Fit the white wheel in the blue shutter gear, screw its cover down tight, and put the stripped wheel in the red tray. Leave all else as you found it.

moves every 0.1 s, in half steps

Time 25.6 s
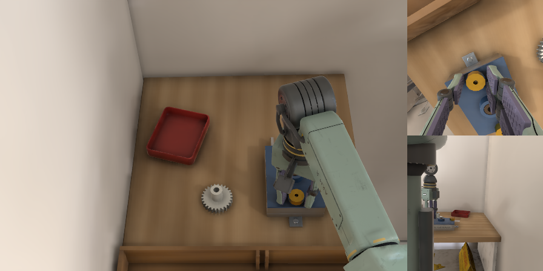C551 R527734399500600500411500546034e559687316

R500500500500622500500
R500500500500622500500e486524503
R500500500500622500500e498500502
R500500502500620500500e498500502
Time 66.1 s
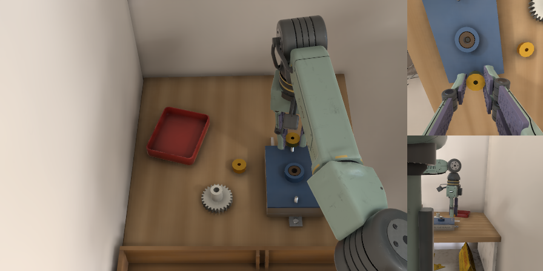C551 R527729428500600500403500522025e545680341

R441474535500528500500
R425488546500530500500
R422506548500532502500
R421524546500536502500
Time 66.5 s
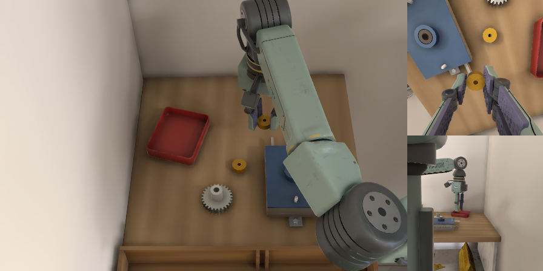C551 R512725437501600500410501543025e540682354

R435544539500536502500
R458562525500532502500
R477566514500528504500
R490558505502522502500
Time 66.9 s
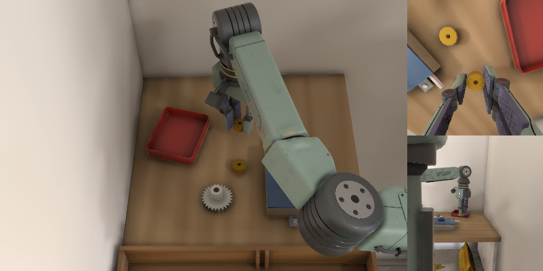C551 R502736443500600499423501563025e535690361

R498544500502514500500
R500530500
R500516500500500500515
hold
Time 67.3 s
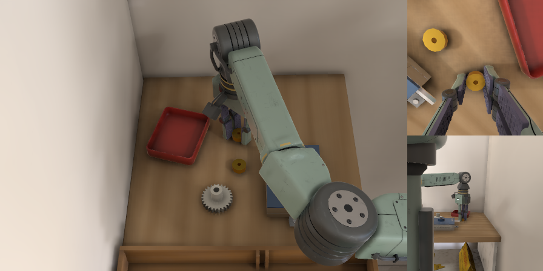C551 R502743443500600500427500568026e534693360

R500500500
hold
hold
hold
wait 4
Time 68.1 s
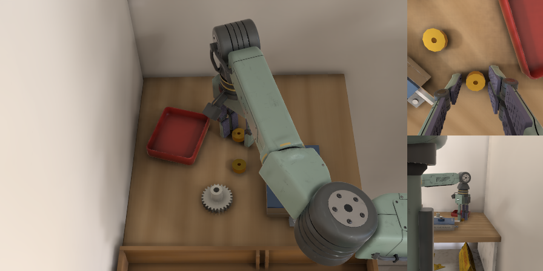C551 R502743443500600500426500568040e534693360

R500502500e498508500
hold
hold
hold
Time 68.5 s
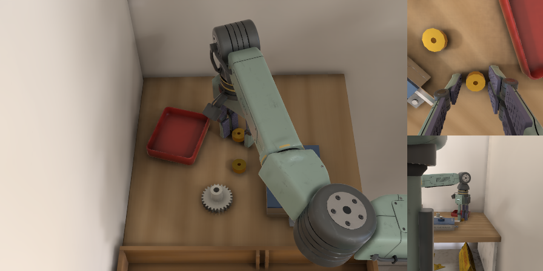C551 R502743443501600500426500568040e534694360

R500482500
R502464500500502500510
R506438496500512502500
R513424485500524500500
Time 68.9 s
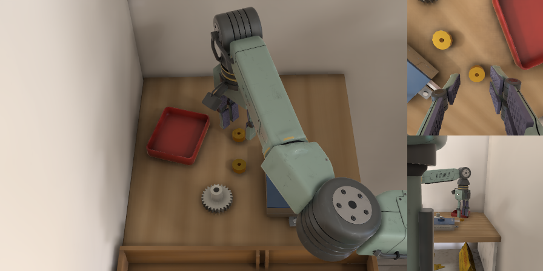C551 R502737443500600500429500570045e535691360

R531424461500534500500
R550444442500536500500
R562468425500534500500
R568488418498532498500e525508414
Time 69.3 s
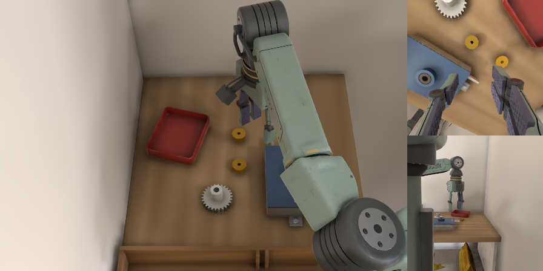C551 R511724432499600501448499586050e540686349

R570500418498530498500
R564506423500528498500
R551510438500524498500
R537514457498518498500
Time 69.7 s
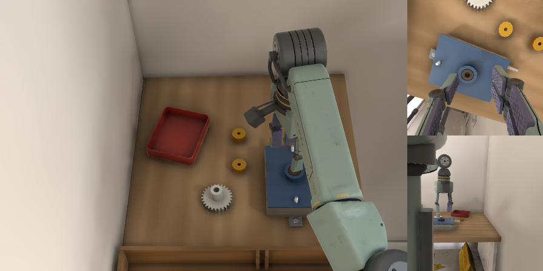C551 R524724417499600501466499594050e546689332

R520512478498510498500
hold
hold
hold
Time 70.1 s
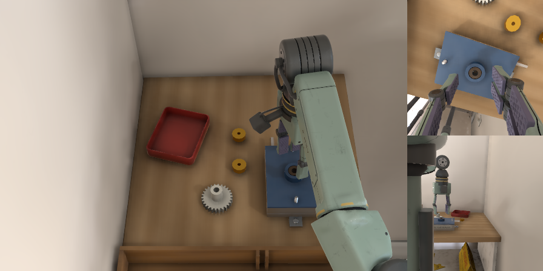C551 R527726414500600500471500596050e547691330

R500516500
R500532500
R498538500e503504492
R498534500e511488489
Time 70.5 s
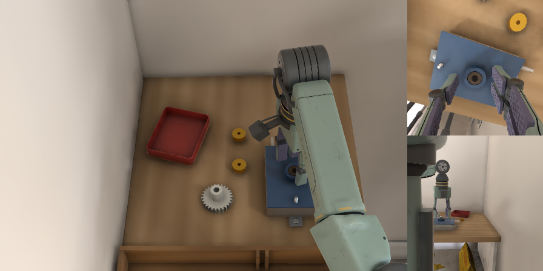C551 R526732414500600500471500596050e547692329

R500522500e509486493
R500512500
R500506500
hold
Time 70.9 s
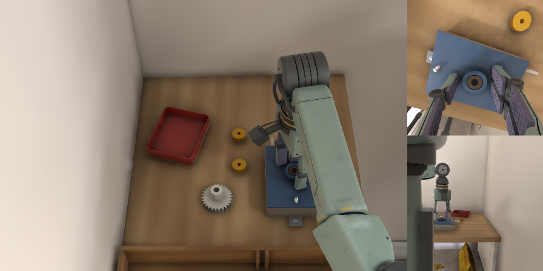C551 R526734414500600500471500596050e548691328

hold
R500500500500500500460
R500500500500500500460
R500500500500500500460
R500500500500500500460
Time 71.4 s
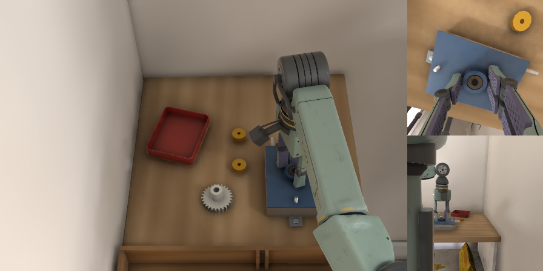C551 R527734414500600500471500596035e548691328

R500500500500500500465
hold
hold
hold
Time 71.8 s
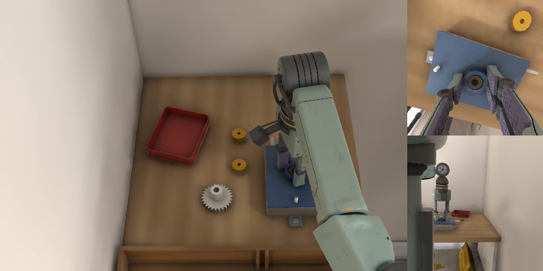C551 R527734414500600500471500596034e548691328

hold
hold
R500472500
R502446506
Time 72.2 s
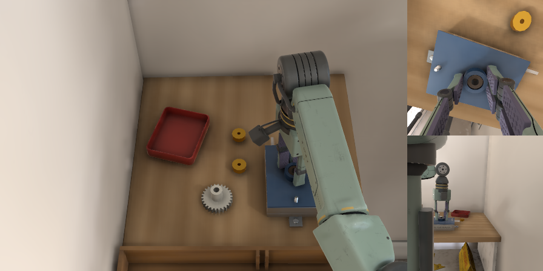C551 R526733414500600500471500596034e548690328

R511444533
R521458563
R529478588
R536490601
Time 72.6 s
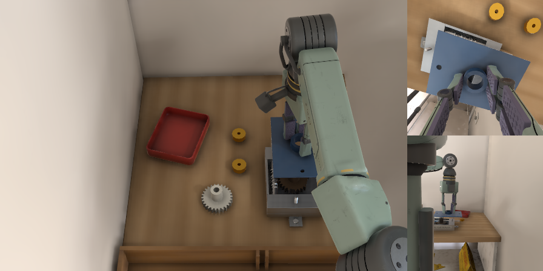C551 R530723426500600499471501596034e545682339

R536498605e473482592
R537500607e473494594
R537510607e466518601
R534524600e469526595
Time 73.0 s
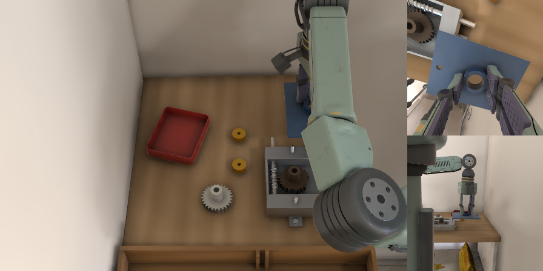C551 R537723445500600499471501596034e539681360

R526548578
R516566551
R508570523
R503562508
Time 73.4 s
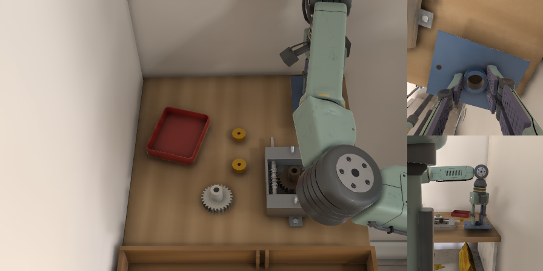C551 R543736460500600499471501596034e536686371

R500542502
R500524500500500500516
R500510498500500500500
hold
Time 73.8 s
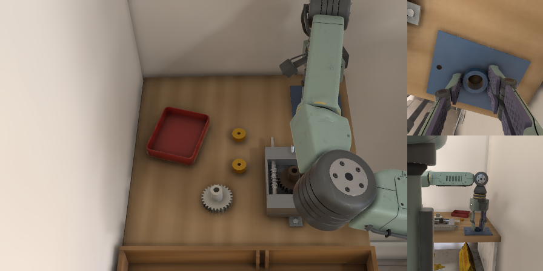C551 R543742460500600499471501596039e535689371

hold
hold
hold
R500478500
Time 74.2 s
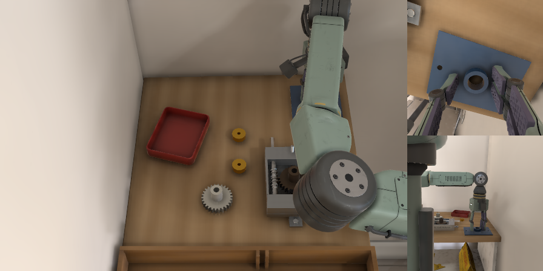C551 R543742460500600500471500596050e535689371

R500454500500500502489
R498438496497500512500
R495436488492500525500e521452510
R492440475489500533500e517466507
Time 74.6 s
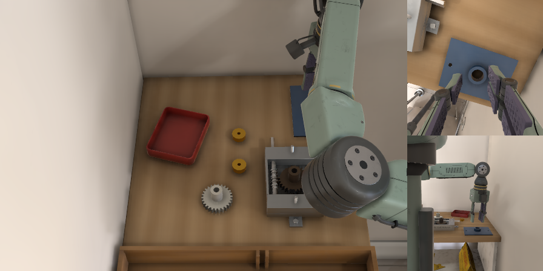C551 R542729459488599496471500596039e538681372

R487448459487500537500e515472493
R479462439487500537500e520466470
R476476426487500539500e526460452
R473488414487498539500e527466438
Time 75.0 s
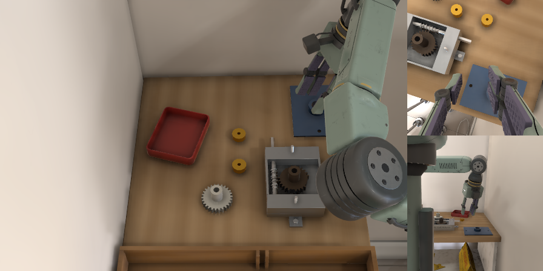C551 R538723447464593489471500596039e542674366

R472496406487498539500e525478432
R470500404487500537500e511506433
R470500402487500537500e511512433
R473504412487500537500e519502438
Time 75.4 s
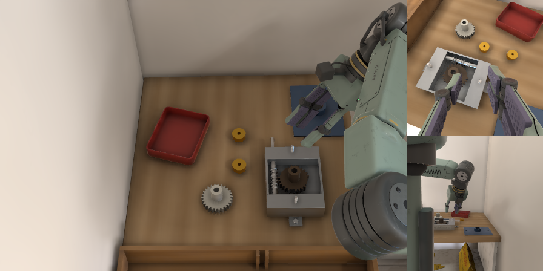C551 R531722425437576481470500596039e546674351

R478508422487500535500
R483514443490500529500
R489518469494500521500
R495514486
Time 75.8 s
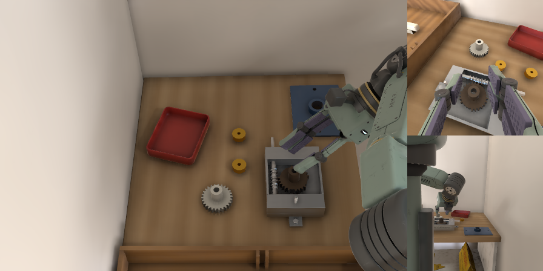C551 R528725414424561477471500596039e550672343

R500504496498498502500
hold
hold
R500518500
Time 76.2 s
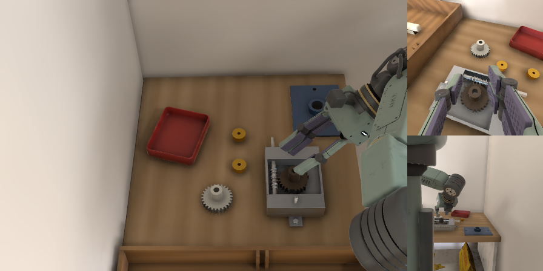C551 R528725414424560476470500595039e550672344

R500534500
R500540502
R500536500
R500526500
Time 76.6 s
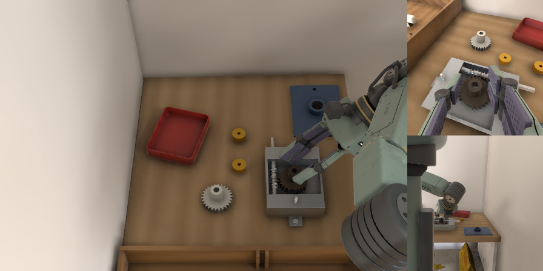C551 R528733414424560476470500595039e548673346

R502514500
hold
hold
R498500500500500500461
hold
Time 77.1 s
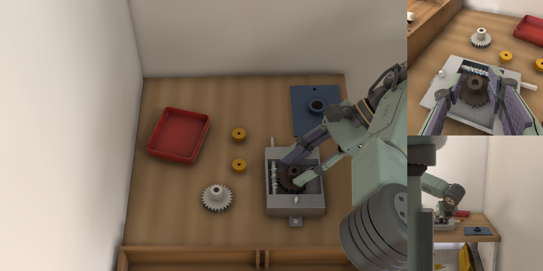C551 R528734414424561476470500595039e547674346

R500500500
hold
hold
hold
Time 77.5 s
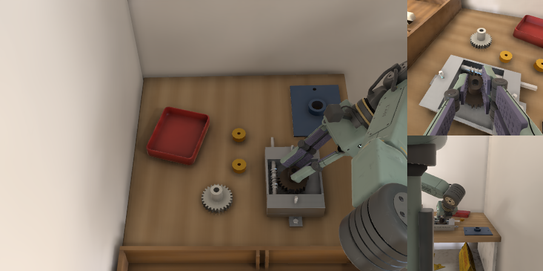C551 R528734414424560476470500595020e547674346

hold
hold
hold
hold
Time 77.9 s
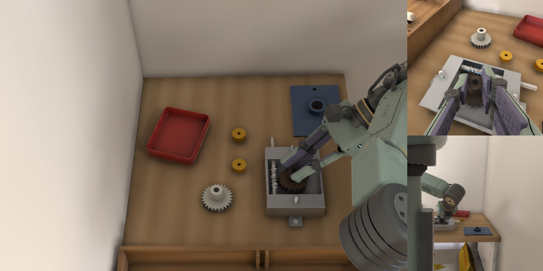C551 R528734414424560476470500595019e547674346

R500484500
R500466500
R500452500
R496450502
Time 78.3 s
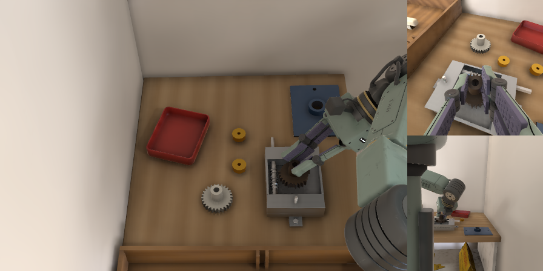C551 R528728414424561476470500595019e549672344

R473454514
R446462528500502502500
R423478542
R412490549500504502500e468528529
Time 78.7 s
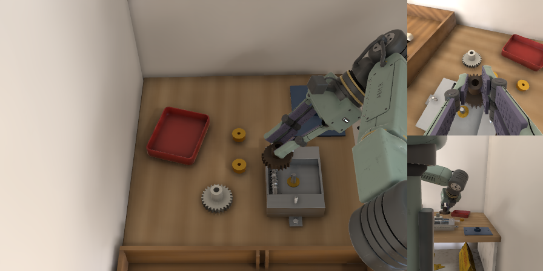C551 R518721420424561476470500596019e549671346

R408498549e457548534
R408504549e465538535
R408502551
R408500551500504502500
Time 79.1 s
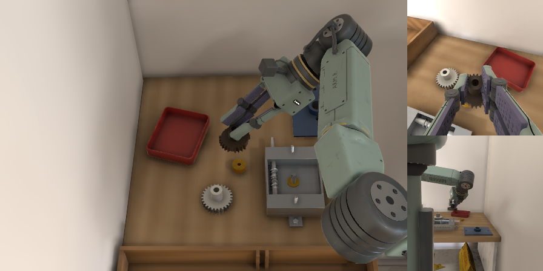C551 R498720430424560477471500596019e542678354

R408502549
R406504550500504500500
R414508549
R423514544500504502500
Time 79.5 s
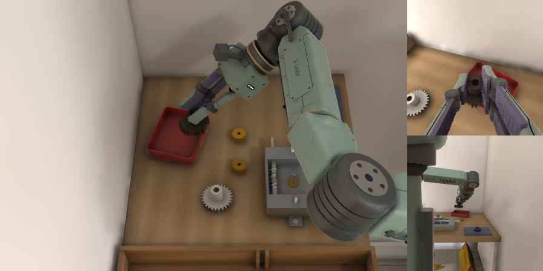C551 R479721441424561478473501596019e538682365

R446526530
R467532519
R487524509
R496508502
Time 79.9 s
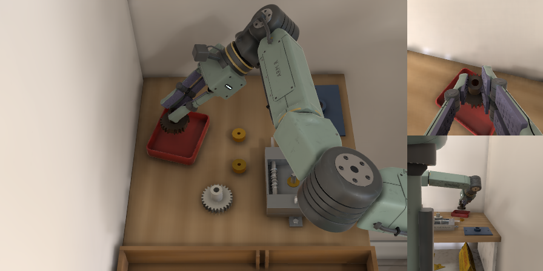C551 R471726445423560479474501597019e536686370

hold
R500500500
R500504500
R502518500
